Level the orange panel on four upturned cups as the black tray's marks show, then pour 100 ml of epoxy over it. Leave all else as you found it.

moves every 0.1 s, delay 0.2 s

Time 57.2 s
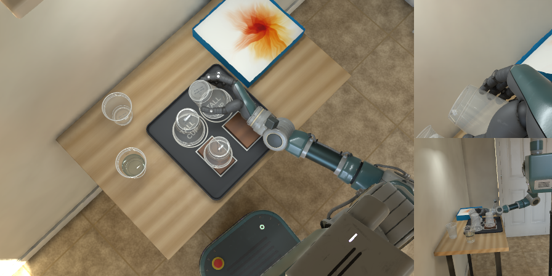C577 R507782343400507502501484599062t517507624i521584625m504584626r487584622l472583609e623769277

R513506498
R511506498
R506504499
hold
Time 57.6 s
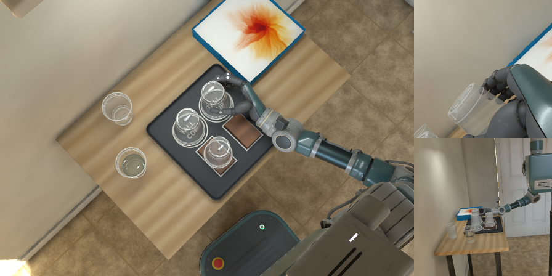C577 R513784343400507502500484599062t516507624i521584625m504584626r487584622l472583609e629765280

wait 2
Rt498502500i500499500m500499500
R499500498t500499500i500500501m500499500
R499499498i500501500m500501500r500501500l500501500
Rt500498500i500501500m500502500r500502500l500502500
R500498499500501500500t500498500i500502500m500503500r500503500l500503500
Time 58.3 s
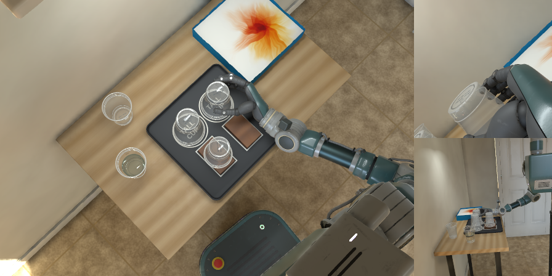C577 R513784343400507502500484599064t517506624i521585626m504585626r487584622l472583609e629765280

R501497499t500497500i500503500m500503500r500504500l500503500
R507492498t499492500i500508500m500509500r500509500l501508499
R515485498501499500500t499490500i500511500m500511500r500512500l501511497
R523474499503497499500
